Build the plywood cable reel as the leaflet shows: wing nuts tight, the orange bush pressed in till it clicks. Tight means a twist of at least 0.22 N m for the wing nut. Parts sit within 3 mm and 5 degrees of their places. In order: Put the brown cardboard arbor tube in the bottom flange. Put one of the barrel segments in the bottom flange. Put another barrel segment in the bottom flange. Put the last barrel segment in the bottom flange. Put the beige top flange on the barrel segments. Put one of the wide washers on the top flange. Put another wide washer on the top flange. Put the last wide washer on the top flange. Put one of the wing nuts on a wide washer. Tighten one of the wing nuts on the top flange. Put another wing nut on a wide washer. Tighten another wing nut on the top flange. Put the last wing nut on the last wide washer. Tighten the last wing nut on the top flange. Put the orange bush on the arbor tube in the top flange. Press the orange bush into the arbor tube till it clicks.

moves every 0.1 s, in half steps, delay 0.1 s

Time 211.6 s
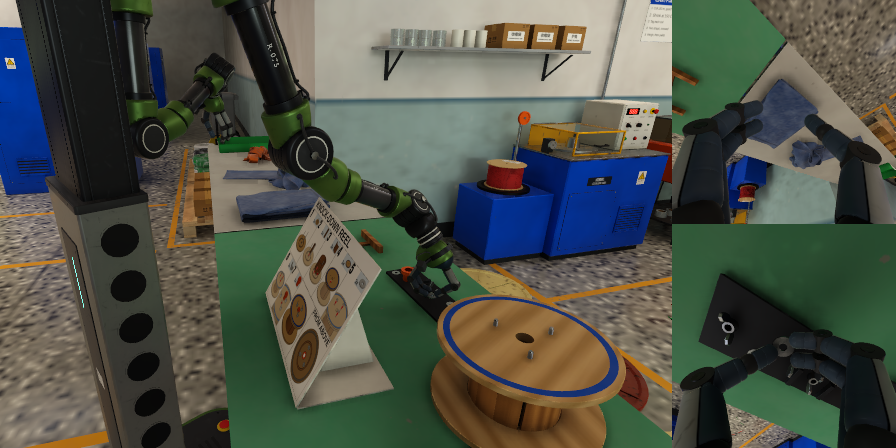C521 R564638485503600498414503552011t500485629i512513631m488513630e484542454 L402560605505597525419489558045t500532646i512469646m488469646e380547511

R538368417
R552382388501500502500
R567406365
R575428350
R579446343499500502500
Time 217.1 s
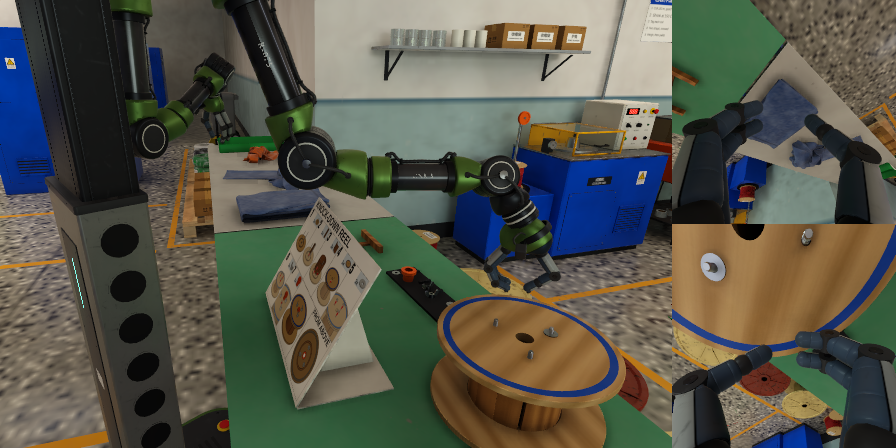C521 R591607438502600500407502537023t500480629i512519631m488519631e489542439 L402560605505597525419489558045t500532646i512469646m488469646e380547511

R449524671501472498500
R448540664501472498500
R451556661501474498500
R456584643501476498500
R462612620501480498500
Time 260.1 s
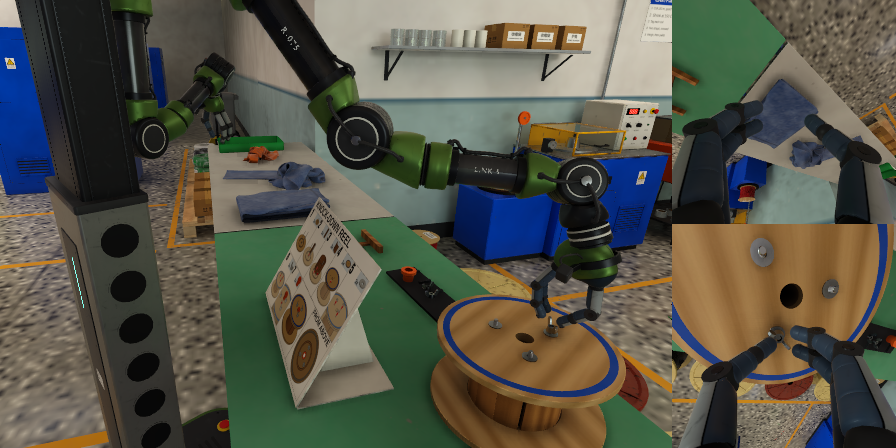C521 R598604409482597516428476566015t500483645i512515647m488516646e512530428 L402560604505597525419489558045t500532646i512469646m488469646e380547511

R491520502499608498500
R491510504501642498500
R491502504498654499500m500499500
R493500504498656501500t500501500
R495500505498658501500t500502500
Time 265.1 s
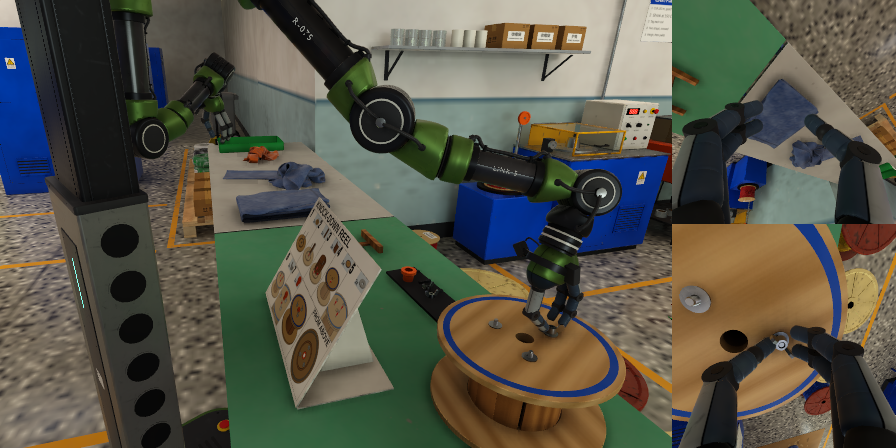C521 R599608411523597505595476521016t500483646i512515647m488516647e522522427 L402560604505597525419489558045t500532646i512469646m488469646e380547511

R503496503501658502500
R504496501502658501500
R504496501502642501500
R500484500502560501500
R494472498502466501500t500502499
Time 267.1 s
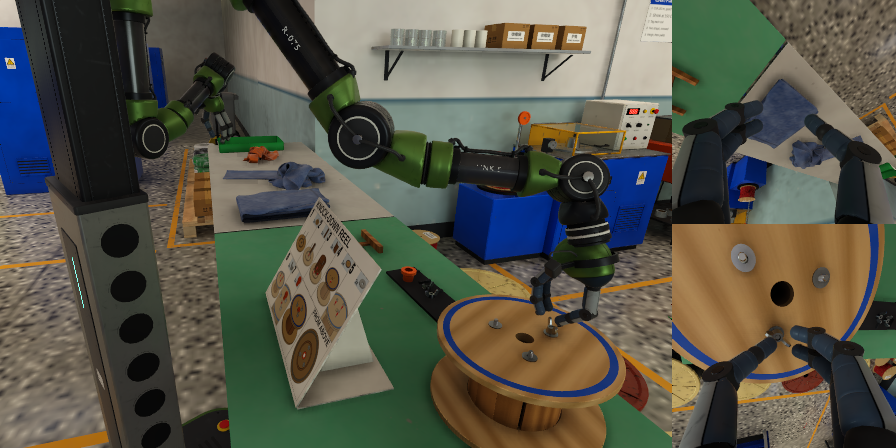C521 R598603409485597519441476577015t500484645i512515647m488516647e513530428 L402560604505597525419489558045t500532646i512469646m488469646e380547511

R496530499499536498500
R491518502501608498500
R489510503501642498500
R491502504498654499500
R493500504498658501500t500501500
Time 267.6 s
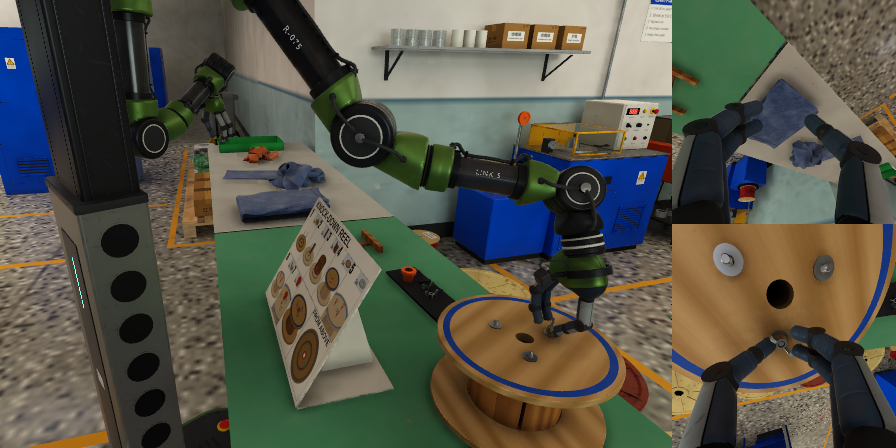C521 R598608409493597523471476593016t500483645i512515647m488516647e513529428 L402560604505597525419489558045t500532646i512469646m488469646e380547511

R495500505498658501500
R495498505498658501500
R497498505499658502500t500502500
R498498506499658502500
R500498506499658502500
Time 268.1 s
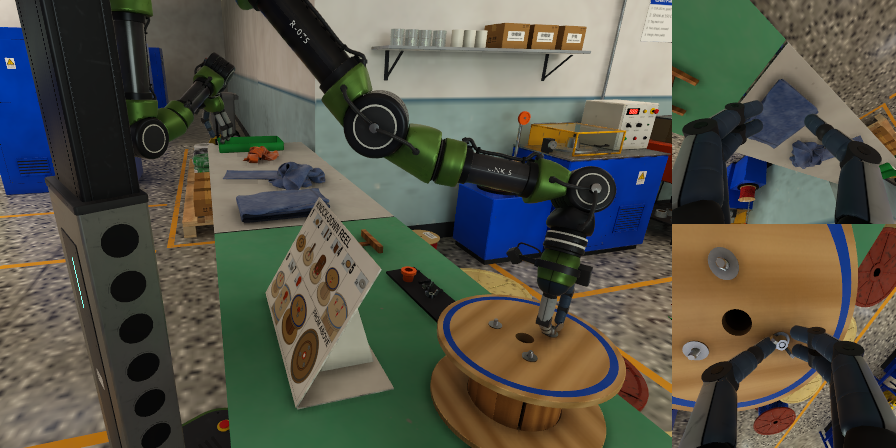C521 R598608410517597516570476567016t500483646i512515647m488516647e519525428 L402560604505597525419489558045t500532646i512469646m488469646e380547511

R501496504499658502500
R503496505501658502500
R503496503501658502500
R504498501501658502500
R502496501502642501500t500502499
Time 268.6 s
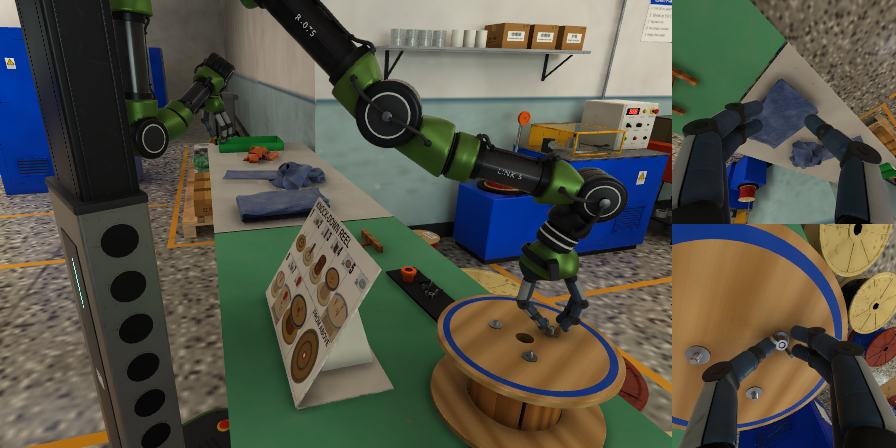C521 R600608411522597492592477468016t500483646i512515647m488516647e523521426 L402560604505597525419489558045t500532646i512469646m488469646e380547511

R498484499502560501500
R494472500502466501500t500503499
R490466497500392500500
R488468499500358500500
R488476497500348500500t500499500
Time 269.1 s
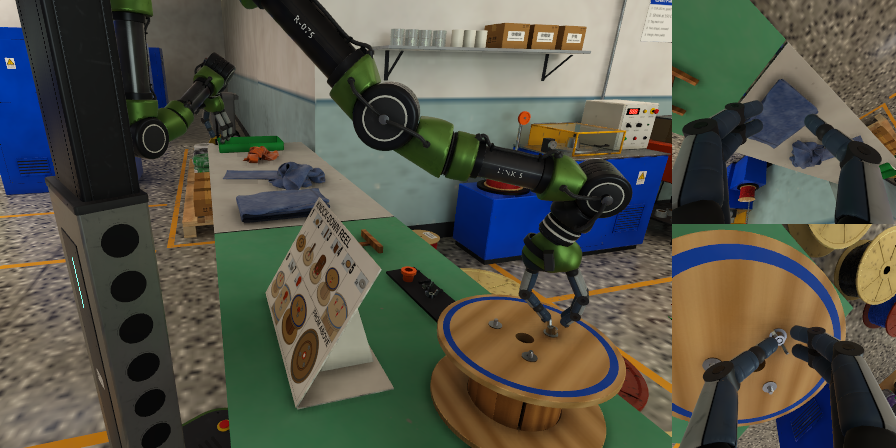C521 R600604411521597491589477461013t500485645i512515647m488516647e522522425 L402560605505597525419489558045t500532646i512469646m488469646e380547511

R488486497499344502500
R489494495499342502500
R489496495498342501500
R491496494498342501500
R492496492498342501500
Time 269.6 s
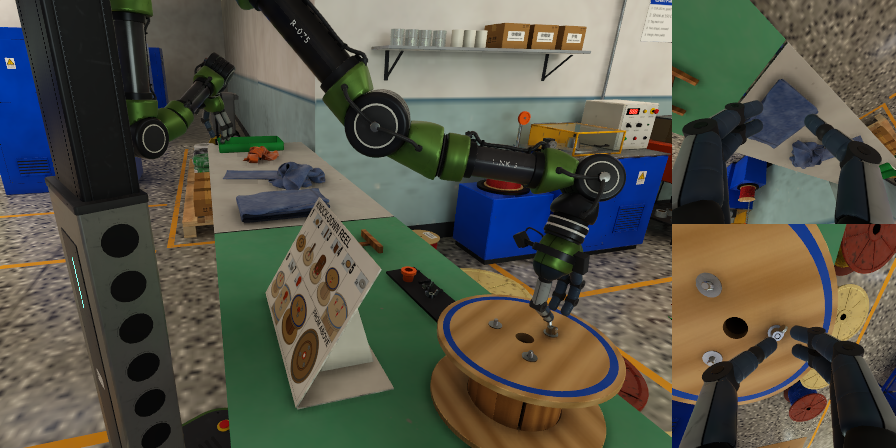C521 R599602410517597517568476569015t500484645i512515647m488516647e518526428 L402560604505597525419489558045t500532646i512469646m488469646e380547511

R494498492498342501500
R496498491498342499500
R498498491498342499500
R502498492499342498500
R502510492499342498500
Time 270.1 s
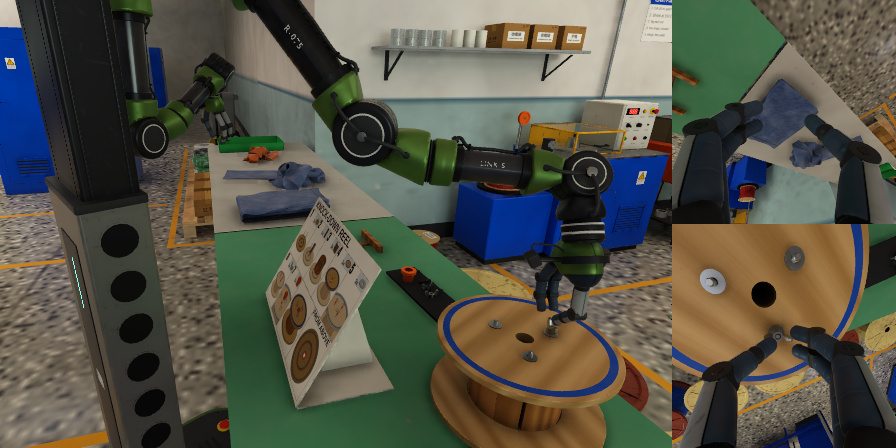C521 R598602409494597523479476595015t500484645i512515647m488516647e514529428 L402560605505597525419489558045t500532646i512469646m488469646e380547511

R503522495499350498500
R503520495497392495500
hold
R501504498499476496500
hold
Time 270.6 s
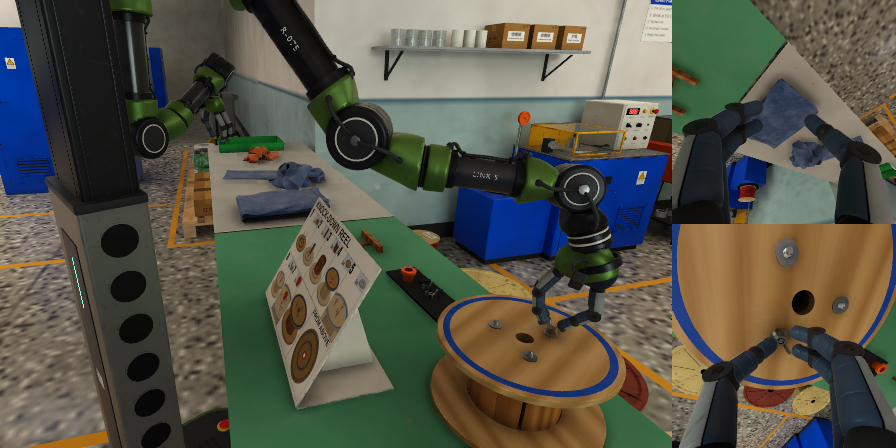C521 R599605408481597512418477552015t500484645i512515647m488516647e512530428 L402560604505597525419489558045t500532646i512469646m488469646e380547511

hold
R496498499500500500500
hold
hold
R494508500499548502500
R491514502499598502500
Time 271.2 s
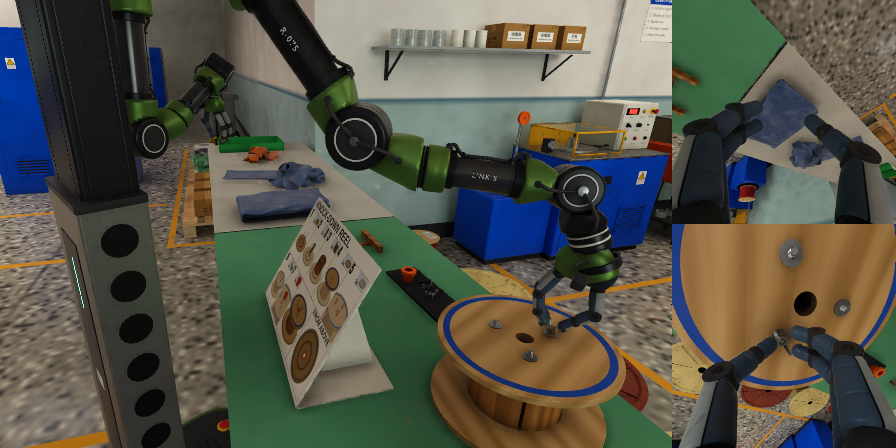C521 R599606408481597512417478551015t500484645i512515647m488516647e512530428 L402560605505597525419489558045t500532646i512469646m488469646e380547511

R491514504500636500500
R491508504498650499500
R491502504498656499500
R493500504498658499500t500501500
R494498507498660501500
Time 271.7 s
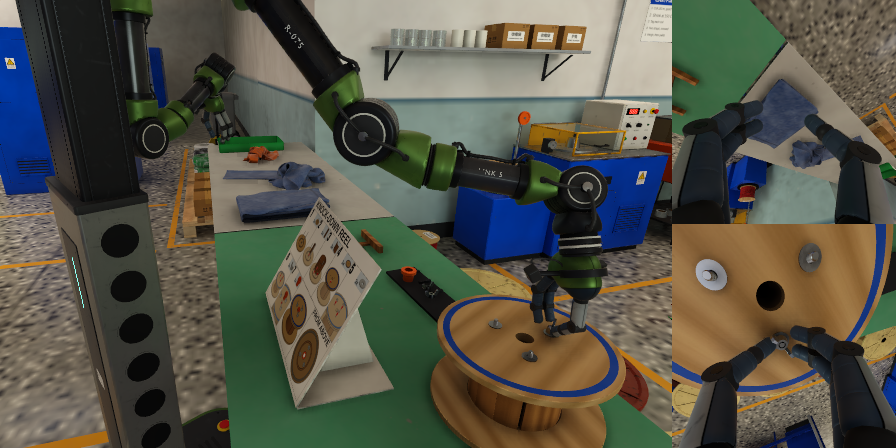C521 R598608409498597524492476597016t500483645i512515647m488516647e514529428 L402560604505597525419489558045t500532646i512469646m488469646e380547511

R496498507498658501500
R498498506498658501500
R498498506499658502500t500502500
R500498506499658502500
R501496504499658502500
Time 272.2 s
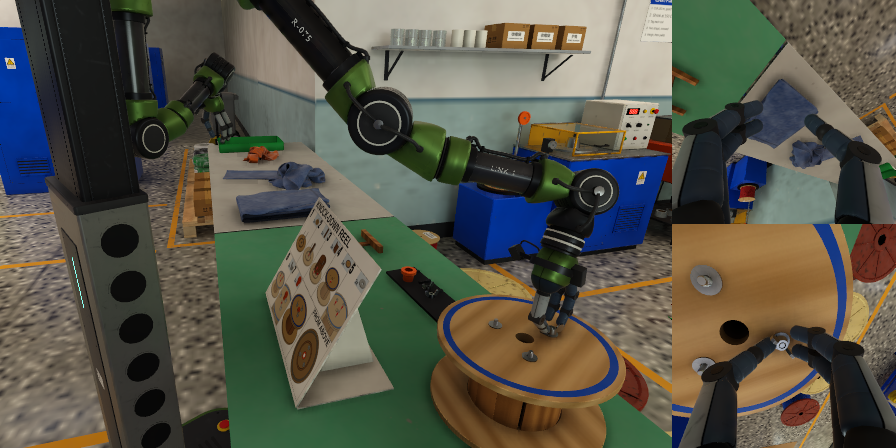C521 R598608411520597512583477550016t500483646i512515647m488516647e520524428 L402560604505597525419489558045t500532646i512469646m488469646e380547511

R503498503499658502500
R504496501501658502500t500502500
R504498501501658502500
R502494501502642501500t500503499
R498484499502560501500
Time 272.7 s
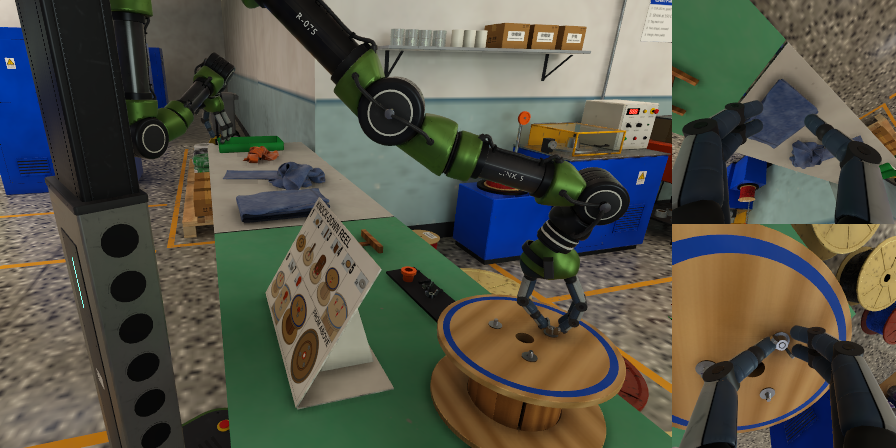C521 R600608411519597488583477449016t500483646i512515647m488516647e524520425 L402560605505597525419489558045t500532646i512469646m488469646e380547511

R494472498502466501500
R492464498500392500500
R488466499500358500500
R486478498500346500500t500501500
R486488496499344502500t500499500
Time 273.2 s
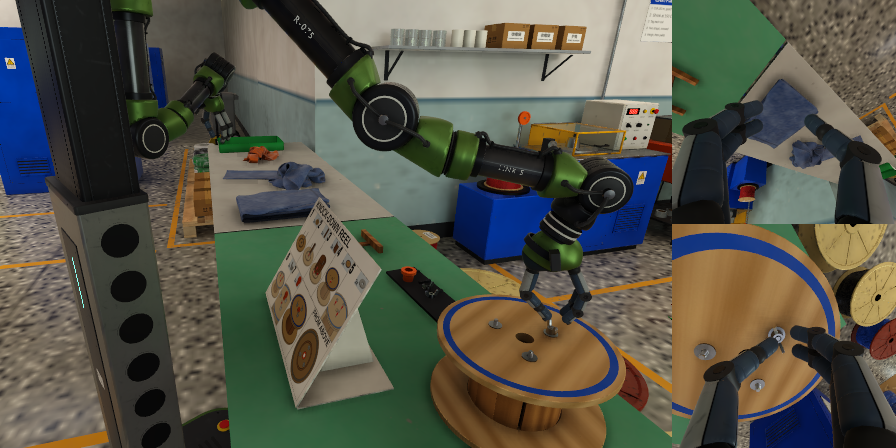C521 R600603411523597496595477481013t500485645i512515647m488516647e522522426 L402560605505597525419489558045t500532646i512469646m488469646e380547511

R489494495499342502500t500498500
R489496495499342502500
R491496494499342502500
R492496492498342501500
R494498490498342499500
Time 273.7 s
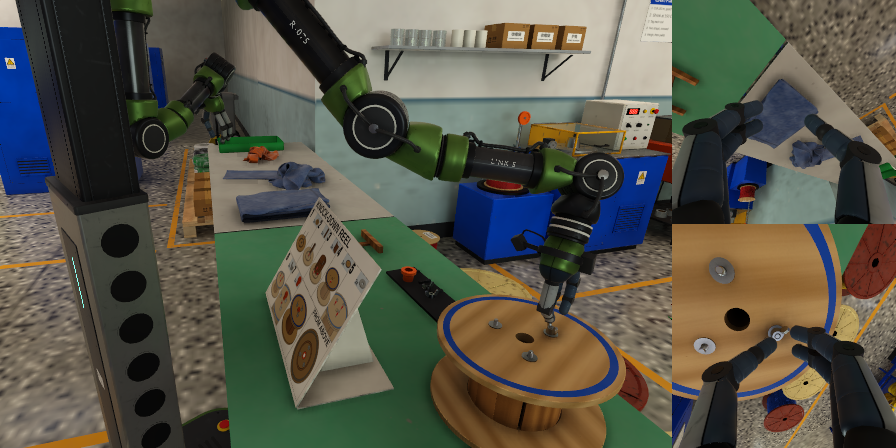C521 R598602410514597519560476576015t500483645i512515647m488516647e518525428 L402560604505597525419489558045t500532646i512469646m488469646e380547511

R496498491498342499500
R498498491498342499500
R502500492499342498500
R502512492499342498500
R503522495499358498500
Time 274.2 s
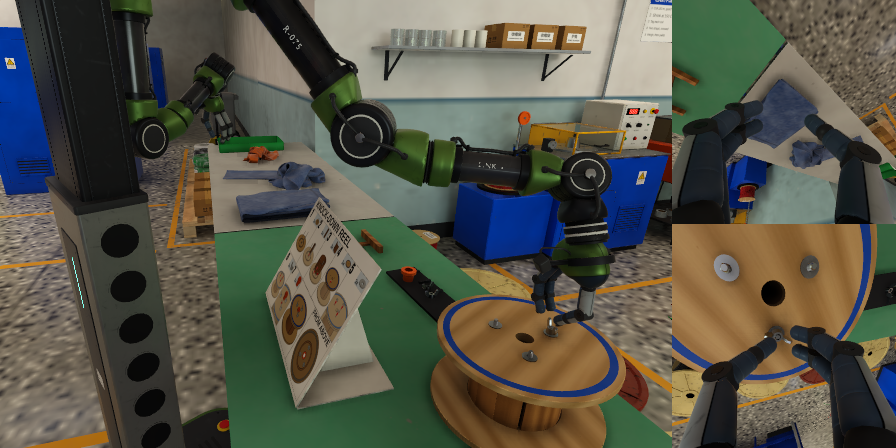C521 R598603409489597522459476588015t500483645i512515647m488516647e513529428 L402560604505597525419489558045t500532646i512469646m488469646e380547511

R501528496499442498500
R496530499499536498500t500499501
R491520502499608498500
R489510503498642499500
R491502504498654499500
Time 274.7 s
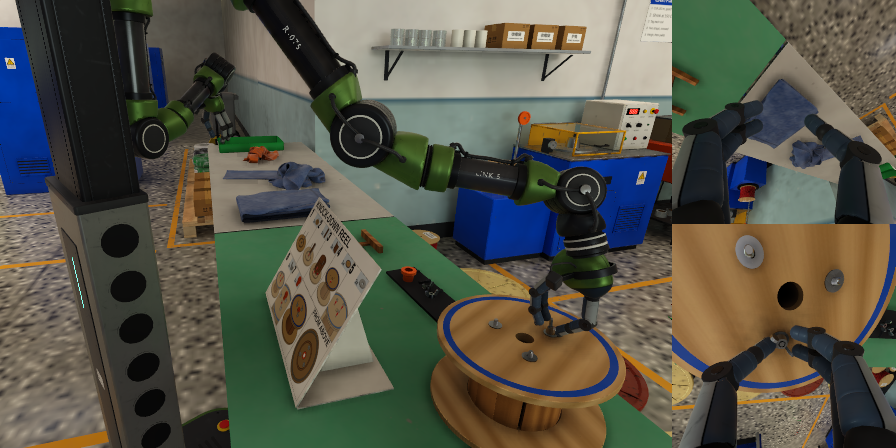C521 R598608409488597521453476585016t500482646i512515647m488516647e513529428 L402560604505597525419489558045t500532646i512469646m488469646e380547511

R493500504498656499500
R495500505498658501500
R497498505498658501500t500502500
R497498505498658501500
R498498506498658501500t500502499
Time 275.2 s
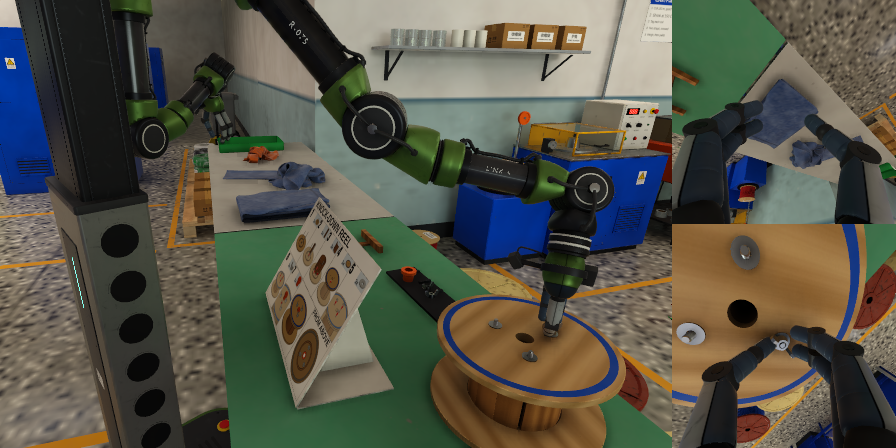C521 R598608410515597518562477575016t500482646i512515647m488516647e519525428 L402560604505597525419489558045t500532646i512469646m488469646e380547511

R500498506499658502500
R501496504499658502500t500502499
R501496502501658502500
R503496503501658502500
R504496501501658502500t500503499
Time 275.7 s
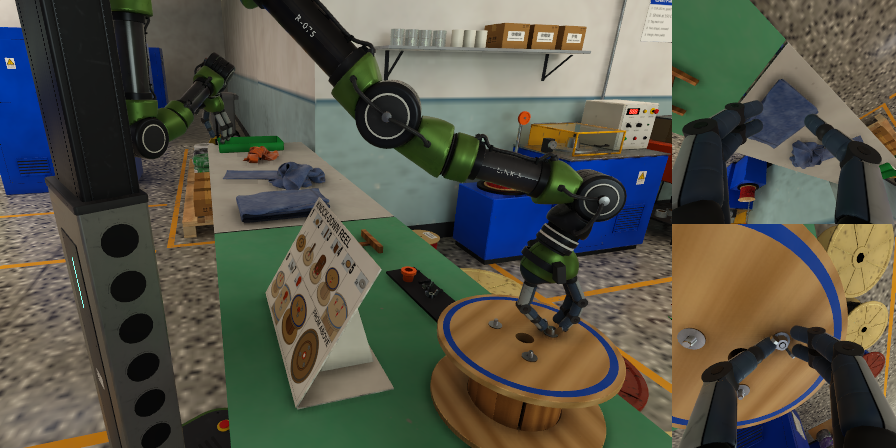C521 R599608411523597497597477488016t500483646i512515647m488516647e523521426 L402560604505597525419489558045t500532646i512469646m488469646e380547511

R502494501501642502500
R498484499502560501500
R494472498502466501500
R490466497501392498500
R488466499500358500500t500502500
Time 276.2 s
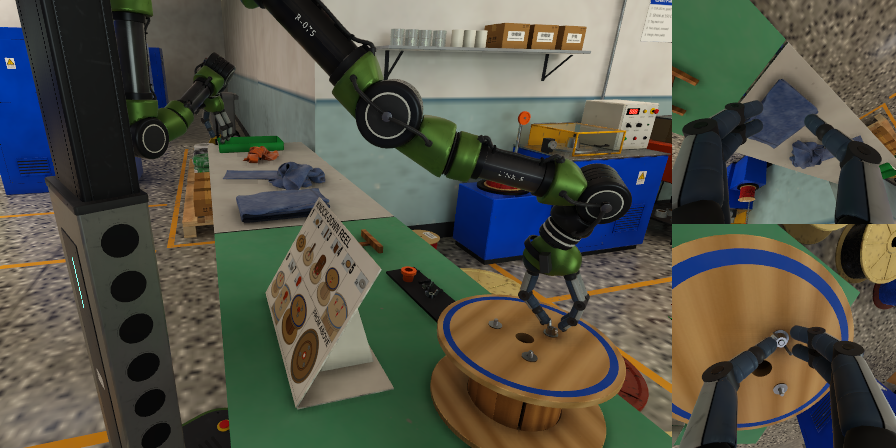C521 R600606411518597487580478445014t500484645i512515647m488516647e523521425 L402560604505597525419489558045t500532646i512469646m488469646e380547511

R486478498500348500500t500500501
R488486497499344502500t500498501
R489494495499342502500
R489496495498342501500
R491496494498342501500
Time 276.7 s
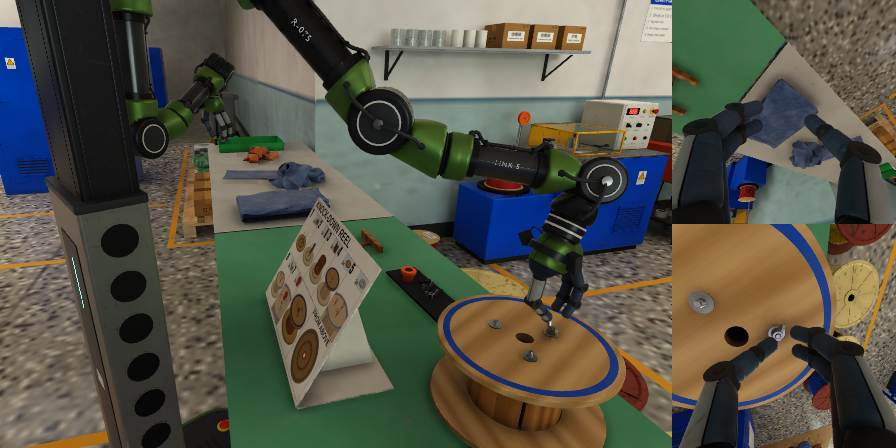C521 R599603410521597511587477543015t500484646i512515647m488516647e520524427 L402560605505597525419489558045t500532646i512469646m488469646e380547511

R492496492498342501500
R494498492498342501500
R496498491498342499500
R498498491498342499500
R502500492499342498500
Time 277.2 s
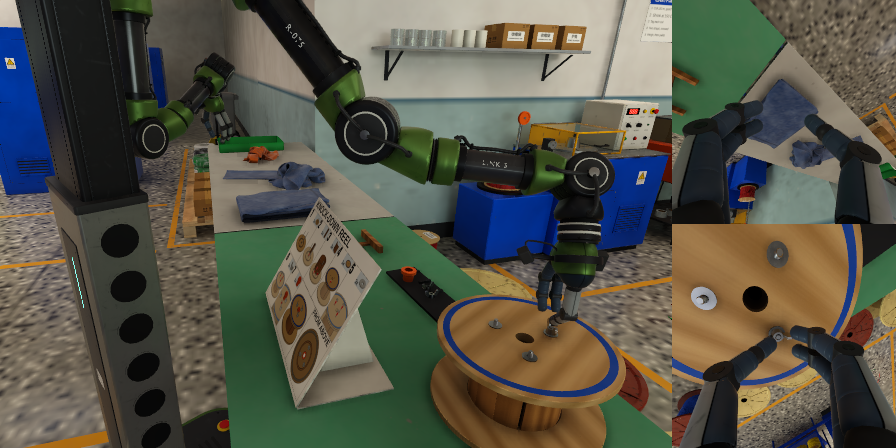C521 R598603410499597524501476597015t500483646i512515647m488516647e515528428 L402560605505597525419489558045t500532646i512469646m488469646e380547511

R502512492499342498500
R504522493499358498500
R502528494499438498500
R496532499499530498500
R491528504500600500500t500494502
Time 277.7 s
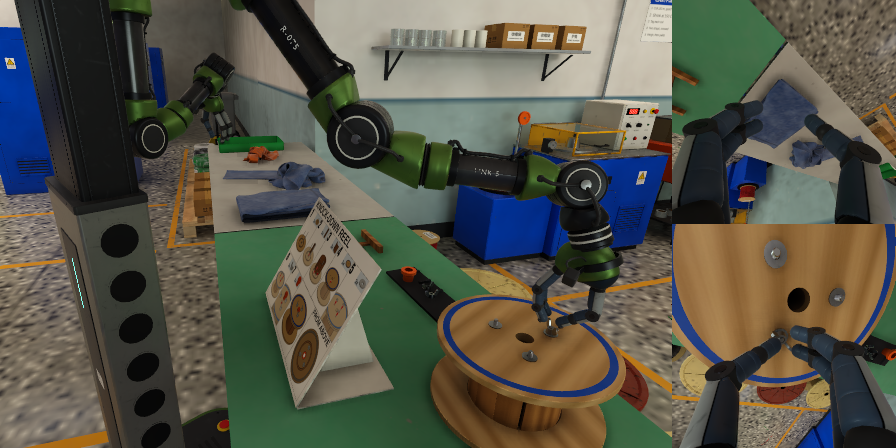C521 R599604408483597515427477565009t500489643i512515647m488516647e512530428 L402560605505597525419489558045t500532646i512469646m488469646e380547511

R485526509502632501500t500491503
R485526510501646502500t500489504
R487526511501650502500t500488505
R488524513501652502500t500487506
R489522510501644504500t500486507
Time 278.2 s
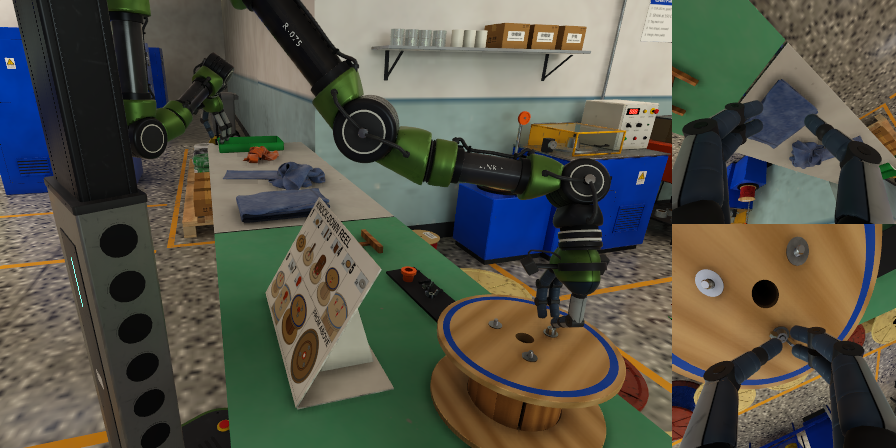C521 R599605409503597523505477597009t500490642i512515647m488516647e515528428 L401560605505597525419489558045t500532646i512469646m488469646e380547511

R488522507501606504500t500485507
Rt500484507
R485520500501526504500t500482506
Rt500481506
Rt500480506
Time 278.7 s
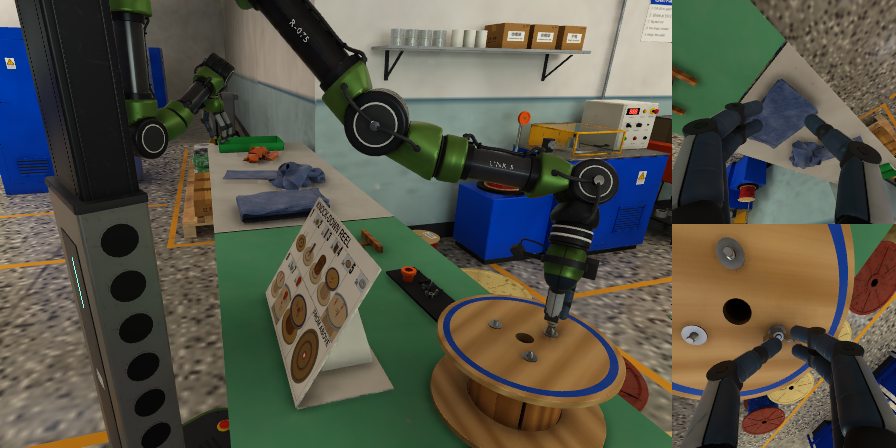C521 R599605410514597518555477580009t500489644i512515647m488516647e519525428 L402560605505597525419489558045t500532646i512469646m488469646e380547511

Rt500479506
R481528501501514504500t500478506
R477538502502536507500t500477505
R474544504502554507500t500476505
R474544505502564507500t500474506
R476542506503568505500t500472507
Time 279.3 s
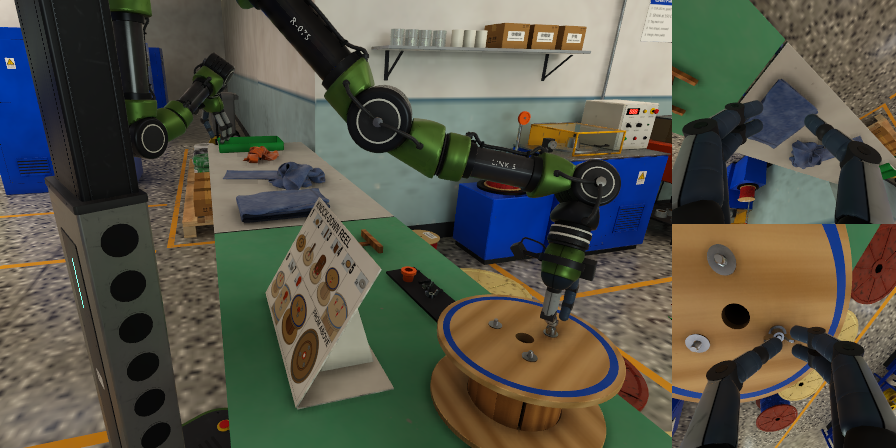C521 R599606410517597515570478568008t500491643i512515647m488516647e522523427 L401560605505597525419489558045t500532646i512469646m488469646e380547511

R477540508503568505500t500469508
R479540509503568505500t500468508
R479540509503568505500t500466508
R479540509503568505500t500465507
R481540509503568505500t500464507
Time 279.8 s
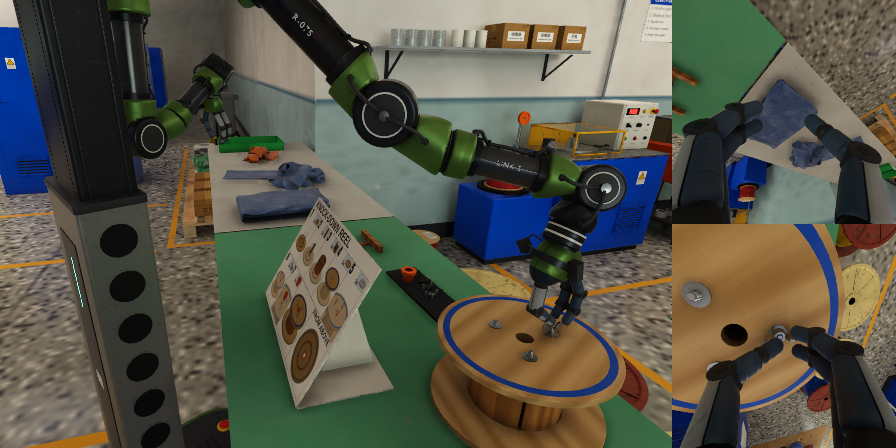C521 R599606410522597507591477535008t500491643i512515647m488516647e523521426 L401560605505597525419489558045t500532646i512469646m488469646e380547511

R480540511503568505500t500463507
R480540511503568505500t500463507
R480542513503558505500t500463507
R480542513t500462506
hold
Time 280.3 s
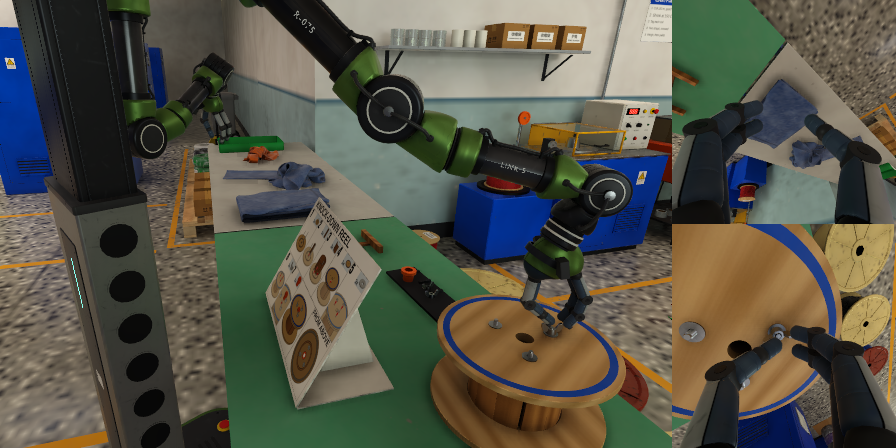C521 R599606409523597497597477492009t500489643i512515647m488516647e525519425 L401560604505597525419489558045t500532646i512469646m488469646e380547511

Rt500461506
hold
hold
R477550523503520503500
R475558531503538503500
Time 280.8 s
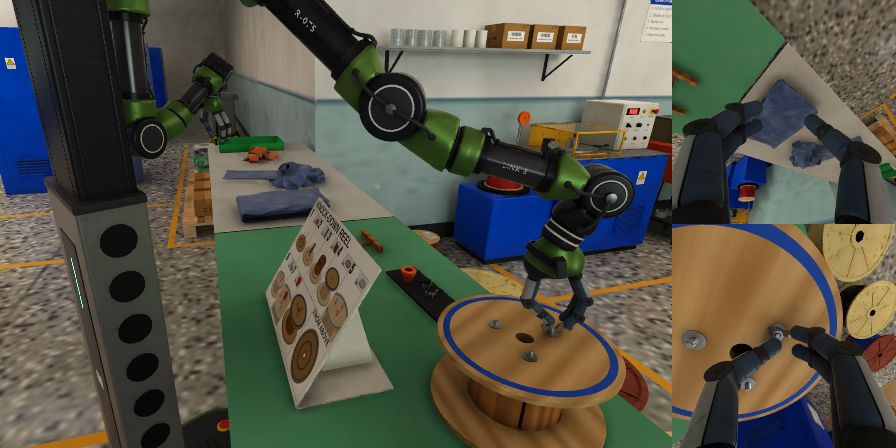C521 R600606409522597496596478485010t500489643i512515647m488516647e526518425 L401560604505597525419489558045t500532646i512469646m488469646e380547511

R477560533505550503500
R479558532505552503500
R481556526503540505500
hold
Rt500458509
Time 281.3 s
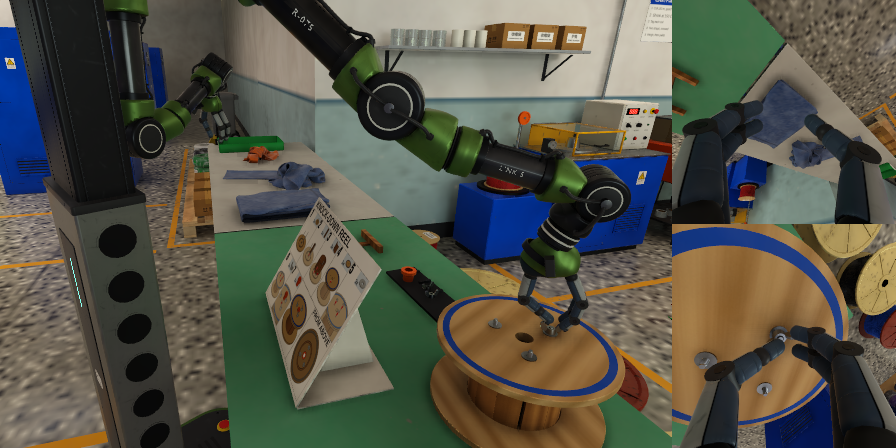C521 R599607410521597491588477459006t500492640i512515647m488516647e526518425 L401560604505597525419489558045t500532646i512469646m488469646e380547511

hold
Ri500500499
hold
R483554525503508503500
R487560527503518503500
R488562530503530503500t500481507i500498499m500498499
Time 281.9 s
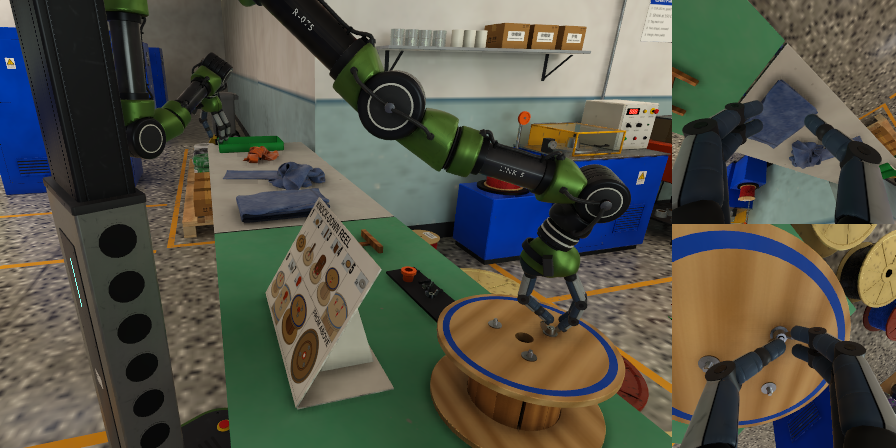C521 R599607410520597489586478455005t500493640i512516646m488516647e526518425 L401560604505597525419489558045t500532646i512469646m488469646e380547511

R508506502499498502500t500492504i500495498m500495498
Rt500496504i500492497m500492497
R514478487t500505499i500493498
Rt500507498
hold
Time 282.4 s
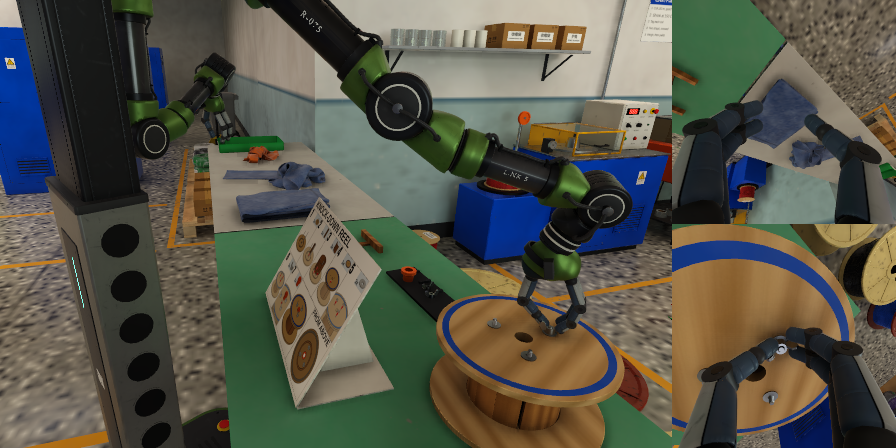C521 R601609412518598489586479453008t500485644i512509644m488512645e526518425 L403560605504597525419489558045t500532646i512469646m488469646e380547511

Rt500506498i500500501m500496499
R493494496499504498500t500503500i500502501m500499500
R491492495499514498500t500499501i500503502m500501501
R489486495499522498500t500498501i500504501m500502501
R487476494t500497501
